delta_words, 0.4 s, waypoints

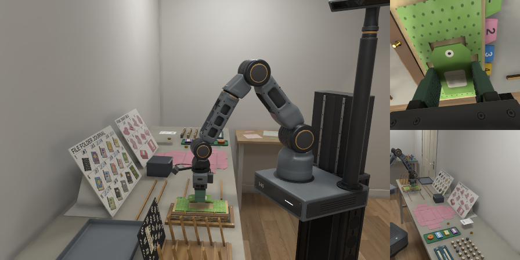R 25 509 1092, 0 100 1, 6 -1 100, 49. Base. Camera 581, 0 22 97, 100 -1 0

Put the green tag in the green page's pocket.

R right 6 down 2 near 4 tipaway 0 close 8 B500500500
